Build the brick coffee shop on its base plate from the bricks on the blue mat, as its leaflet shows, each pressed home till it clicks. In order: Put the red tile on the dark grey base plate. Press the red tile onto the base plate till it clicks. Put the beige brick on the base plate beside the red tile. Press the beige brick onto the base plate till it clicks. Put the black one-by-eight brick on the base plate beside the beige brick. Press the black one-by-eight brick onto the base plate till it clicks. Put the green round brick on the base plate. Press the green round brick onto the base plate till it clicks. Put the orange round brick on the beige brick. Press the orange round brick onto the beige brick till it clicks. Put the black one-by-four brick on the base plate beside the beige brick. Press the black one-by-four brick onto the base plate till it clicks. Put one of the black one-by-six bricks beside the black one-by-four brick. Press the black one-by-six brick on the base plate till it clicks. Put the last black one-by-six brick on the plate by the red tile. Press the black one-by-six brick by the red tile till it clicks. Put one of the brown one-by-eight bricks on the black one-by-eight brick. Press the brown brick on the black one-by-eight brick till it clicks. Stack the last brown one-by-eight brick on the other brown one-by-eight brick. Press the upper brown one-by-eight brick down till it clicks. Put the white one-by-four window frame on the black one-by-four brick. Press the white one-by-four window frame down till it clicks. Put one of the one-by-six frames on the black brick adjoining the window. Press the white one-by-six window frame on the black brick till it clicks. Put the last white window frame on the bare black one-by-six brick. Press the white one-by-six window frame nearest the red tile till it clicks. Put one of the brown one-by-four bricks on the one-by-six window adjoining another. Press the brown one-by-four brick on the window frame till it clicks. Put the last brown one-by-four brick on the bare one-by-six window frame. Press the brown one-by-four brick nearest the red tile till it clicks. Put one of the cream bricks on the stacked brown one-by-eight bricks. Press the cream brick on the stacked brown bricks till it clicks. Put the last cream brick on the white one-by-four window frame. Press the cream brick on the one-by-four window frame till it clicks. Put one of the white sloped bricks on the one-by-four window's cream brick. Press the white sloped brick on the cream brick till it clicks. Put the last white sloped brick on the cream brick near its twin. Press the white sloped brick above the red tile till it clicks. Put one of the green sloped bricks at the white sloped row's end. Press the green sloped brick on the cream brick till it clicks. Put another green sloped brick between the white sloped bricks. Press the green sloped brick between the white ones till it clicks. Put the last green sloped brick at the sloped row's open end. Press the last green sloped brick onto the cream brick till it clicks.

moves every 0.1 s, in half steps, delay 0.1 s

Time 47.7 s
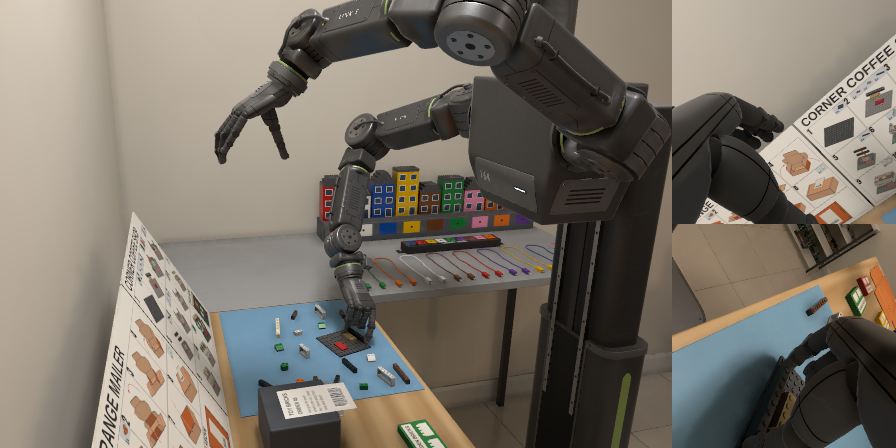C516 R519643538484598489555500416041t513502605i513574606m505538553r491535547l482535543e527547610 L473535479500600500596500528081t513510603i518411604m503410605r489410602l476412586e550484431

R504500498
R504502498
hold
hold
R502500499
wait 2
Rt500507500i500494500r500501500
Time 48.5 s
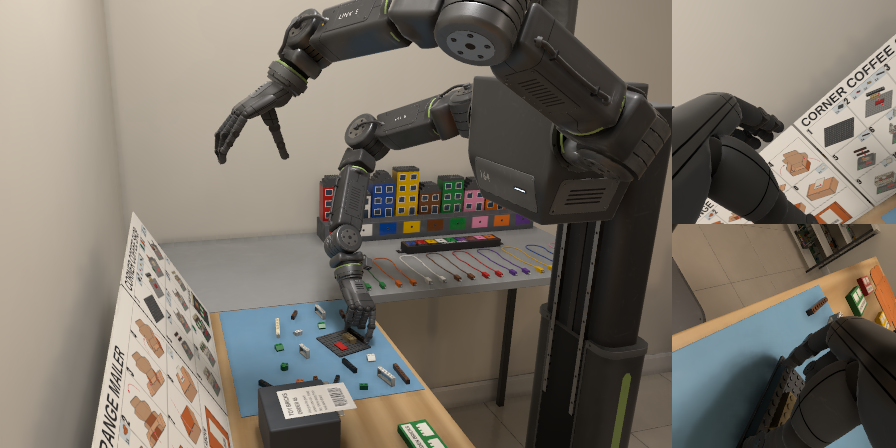C516 R519643538484598489555500416043t513501605i513576605m505538553r491535547l482535543e527547610 L473535479500600500596500528081t513510603i518411604m503410605r489410602l476412586e550484431

R502498499t500502500i500498500r500501500
Rt500499500i500501500r500499500
Rt500498500i500501500r500499500
Rt500498500i500501500
R504494498t500497500i500502500
R504482498t500496500i500504500e496488500
R504474498t500497500i500505500m500500502r500500501l500500501e495478504
R501476497m500499505r500500503l500498502
Ri500502500m500500505r500499503l501498505
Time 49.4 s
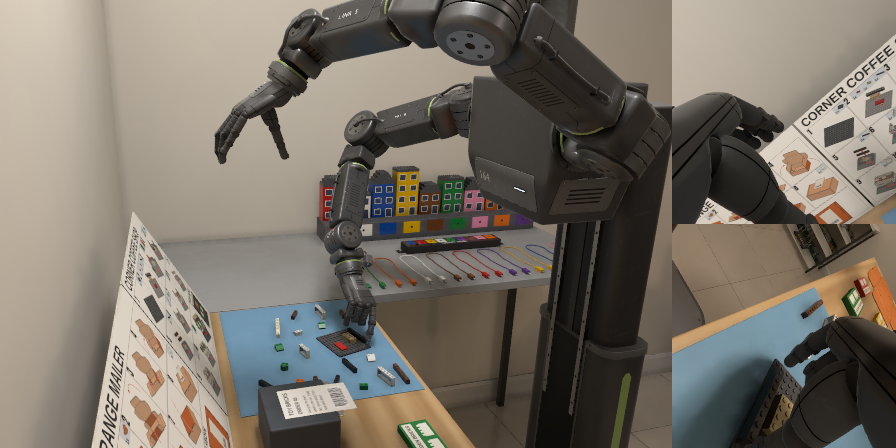C516 R519641538484598489555500416050t513497604i513581605m505537554r491535548l481535543e527545611 L473535479500600500596500528081t513510603i518411604m503410605r489410602l476412586e550484431

Rm500500505r500499506l500499503
Rm500500504l501498503
Rm500499504l501499502
Rt500499500r500500502l501499502
R495498509512502493500t500505500i500495500l500500502
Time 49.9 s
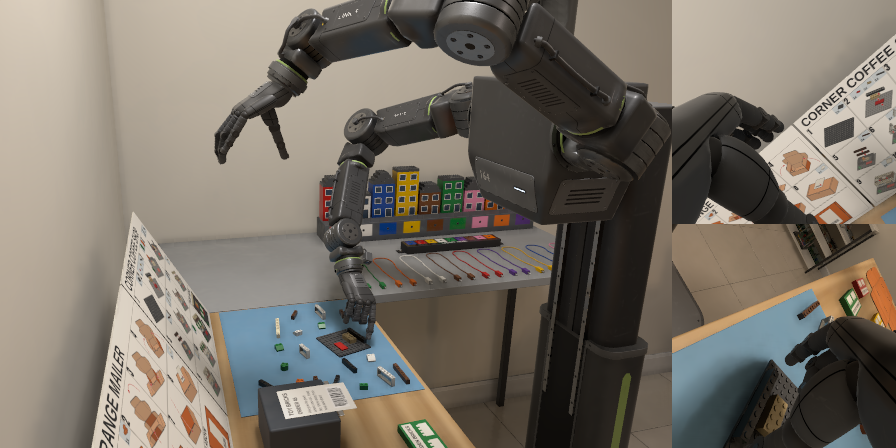C516 R519640538484598489555500416050t513497605i513582605m505536562r491534554l482532548e526544611 L473535479500600500596500528081t513510603i518411604m503410605r489410602l476412586e550484431

R478494525532502478500
R467492534545502468500i500496500
R466492532545502468500t500504500i500496500
R477494523534502477500t500504500i500495500
R490498513t500501500i500499500
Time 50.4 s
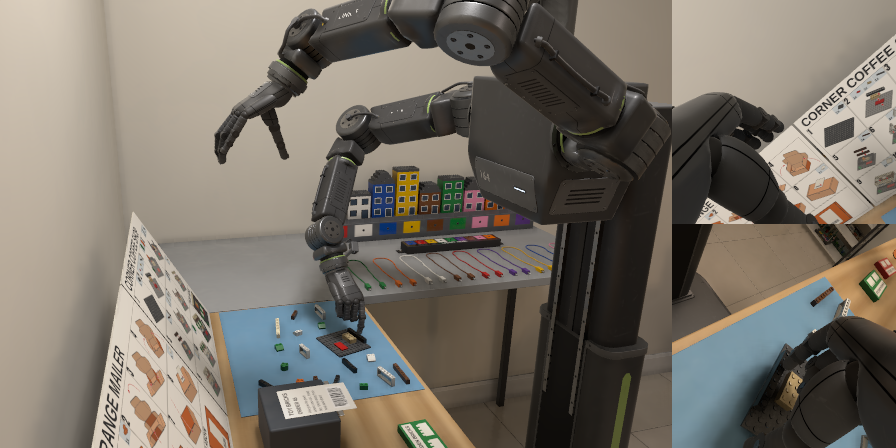C516 R515639544500599511554510417041t513503605i513576605m505536562r491534555l482532550e521541606 L473535479500600500596500528081t513510603i518411604m503410605r489410602l476412586e550484431

R498506505t500504500i500496500
R501518502t499500500i500501500
R501526502t500499500
R501532502t500499500
R500536504i500503500
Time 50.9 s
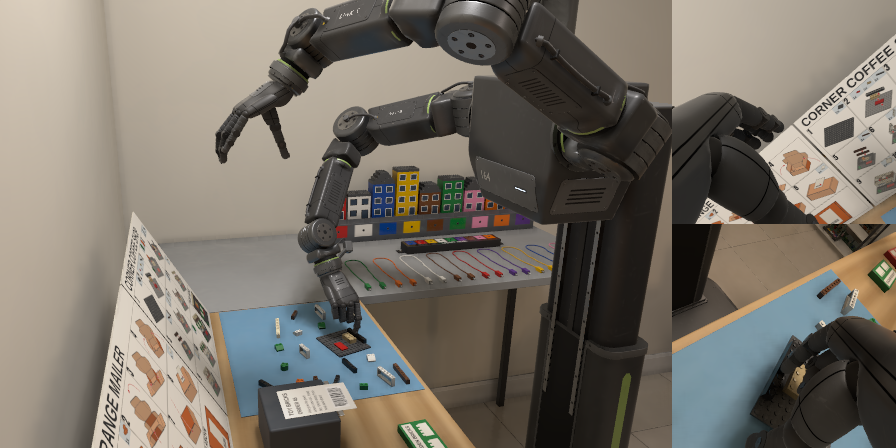C516 R514640545504599516554511417037t512504605i513572605m505536562r491534555l482532550e519542603 L474535479500600500596500528081t513510603i518411604m503410605r489410602l476412586e550484431

Ri499504500
R501524506i499506501
R501510506i498507501
R500498504i498508501e491484495
R502488504i498509501e493480499
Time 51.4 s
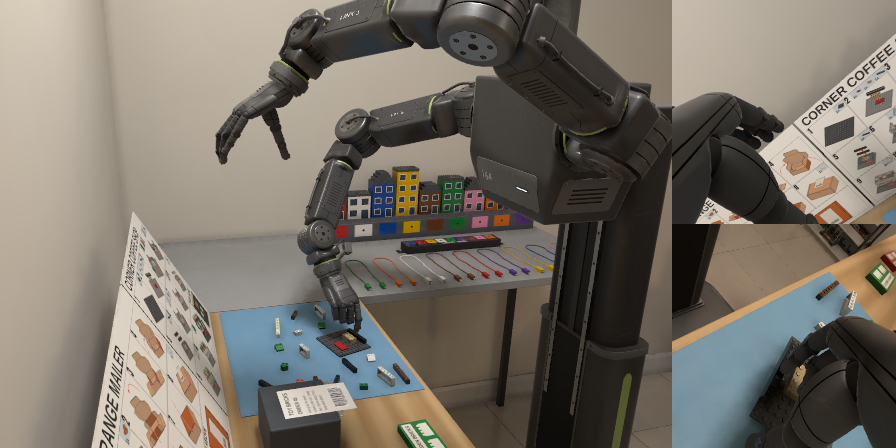C516 R514640545505599514555509417037t512504605i513572605m505536562r491534555l482532550e520543603 L473536479500600500596500528081t513510603i518411604m503410605r489410602l476412586e549484431

R504484500
R506484498i499505500
Ri500499500
Ri501496500
Ri501496500
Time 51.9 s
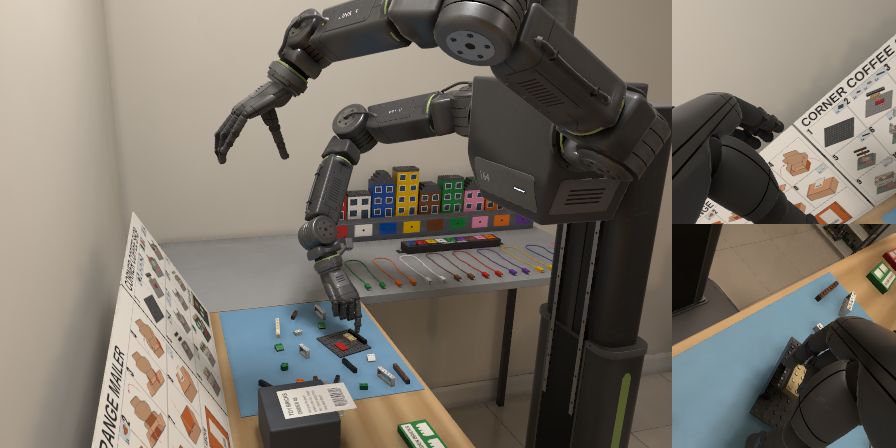C516 R514638545503599516554512417041t512504605i512578606m505536562r491534555l482532550e519541604 L474535479500600500596500528081t513510603i518411604m503410605r489410602l476412586e550484431

hold
R498498496t500502500i500500499
R490490482498508501500t500507500i500495500
R477482466496518502500t500511500i500490500
R456482443495530504500t500510500i500488500
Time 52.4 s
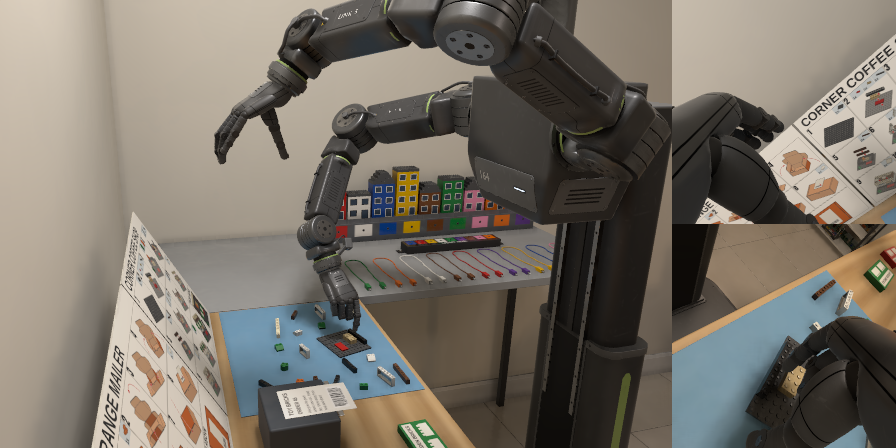C516 R513638544504599516553512416034t513508605i512573605m505536562r491534555l482532550e519540603 L473535479500600500596500528081t513510603i518411604m503410605r489410602l476412586e550484431

R442488425492540506500t500499500i500499500
R432494412490546507500t501506499i501493499m500500499r500500499l501501499
R429498409490550507500t500501500i500497500m500501500r500500501l501500500e471510447
R428500407491550508500t500504500
R428502407491550508500t500503500i500496500r500500501
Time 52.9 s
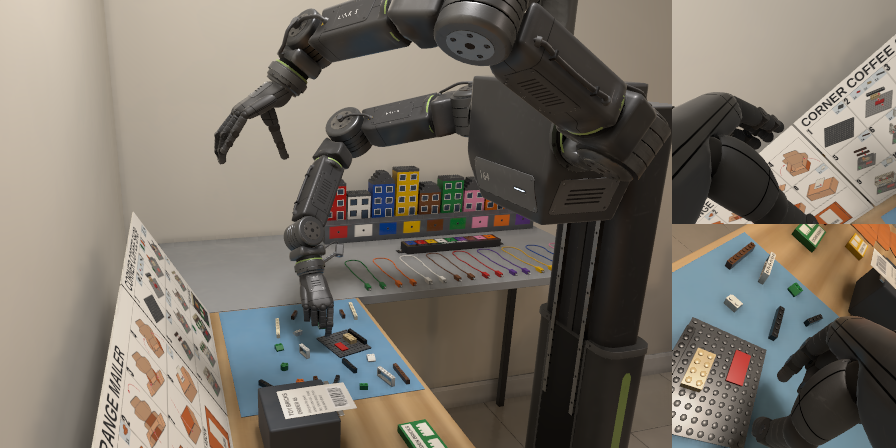C516 R500636528504599509525508404021t513516604i513562605m505537562r491534555l482533550e515542597 L473535479500600500596500528081t513510603i518411604m503410605r489410602l476412586e550484431

R430506408491550508500t500511498i501489498m500500498r500500498l500501499
R431510410490548507500t500501500i500500499m500499500r500500499l500501500
R440518421491542508500t500498500i500503500m500500501
R453524435492534506500i499506501r500500501l500500501
R472520460493522505500
